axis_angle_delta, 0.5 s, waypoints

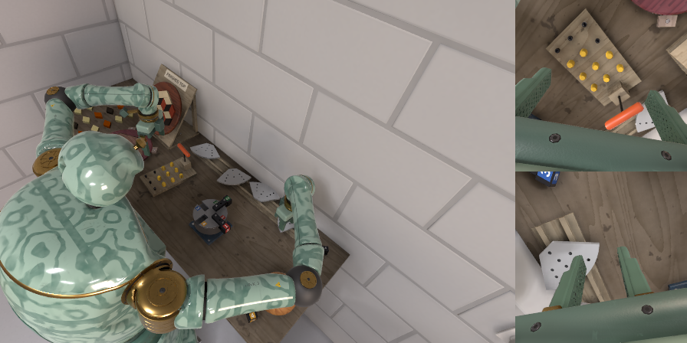R 562 -241 113, 0 1 -100, -100 10 0, 38. L 411 321 193, -1 1 -100, 86 51 0, 110. Base. Camera 39 -471 992, 53 40 -75, 69 -72 10

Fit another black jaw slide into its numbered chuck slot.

right position: 5.1 -10.5 -2.9; rotation: -0.01 -0.01 1.00 40.0
left position: 0.0 0.0 0.0
base: 0.0 0.0 0.0
